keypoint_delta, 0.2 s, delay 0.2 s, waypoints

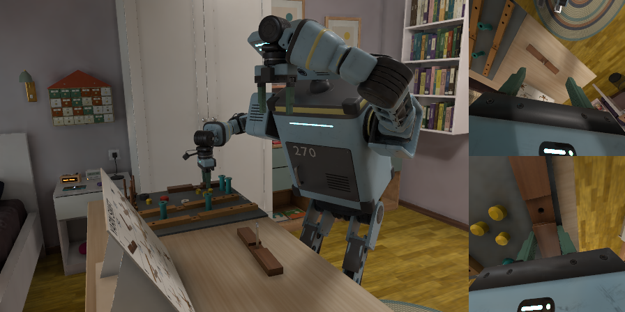R -138 458 1501, 0 100 1, -35 -1 94, 40. L 112 87 970, 0 100 0, 73 0 -68, 80. Base. Camera 482, -1 22 98, 100 3 0

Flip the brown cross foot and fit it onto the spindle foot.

R500497500496499508504500491 L500502499487500511511500489 B500500500
